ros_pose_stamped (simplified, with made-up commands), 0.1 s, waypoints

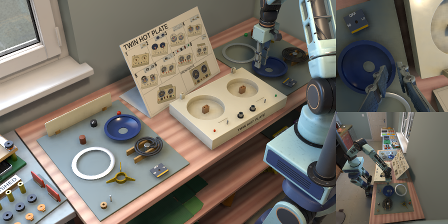R 500 -302 86, 0 0 -100, 1 100 0, 23. Base. Camera -361 915 1085, 58 -47 -67, -64 -77 -1
pose: {position: {x: 0.4995, y: -0.3016, z: 0.0864}, orientation: {x: -0.004, y: -1.000, z: 0.001, w: 0.002}}
gripper: {position: 0.0229}
base: {forward: 0.0000, left: 0.0000, turn_left: 0.000}

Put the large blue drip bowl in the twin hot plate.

pose: {position: {x: 0.4991, y: -0.2985, z: 0.0547}, orientation: {x: 0.000, y: -1.000, z: 0.000, w: 0.000}}
base: {forward: -0.0001, left: 0.0001, turn_left: 0.000}
